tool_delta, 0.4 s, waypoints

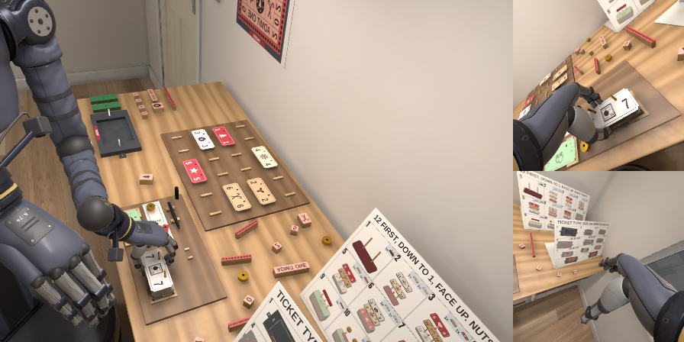R -201 475 314, 0 100 0, 92 0 -39, 96, tips 15 -12 123, 21 106 124, 4 106 125, -13 107 122, -28 104 102. L -170 830 622, 2 100 0, -91 2 -42, 47, tips 15 -14 124, 24 -76 125, 6 -76 125, -10 -42 56, -22 -42 51. Base. Camera 882, 6 64 77, 100 -10 0

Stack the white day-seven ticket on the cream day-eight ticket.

R500500500 L499500517500500500485t501487498i499507499m500506499r500500500l500500500 B500500500
